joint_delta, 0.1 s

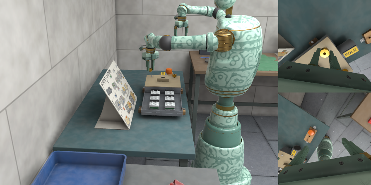R joints 126 71 -111 105 -118 117 -156, 420 -399 309, 1 0 -100, -50 -87 -1, 110. L joints 90 9 -96 67 119 -99 53, 533 35 153, -1 1 -100, -58 -81 0, 29. Torso joints 398. Base. Camera -67 1894 792, 32 -86 -39, -94 -35 0

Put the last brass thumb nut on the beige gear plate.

R500500500500501500501500 L487471496458486521530471 B500500500
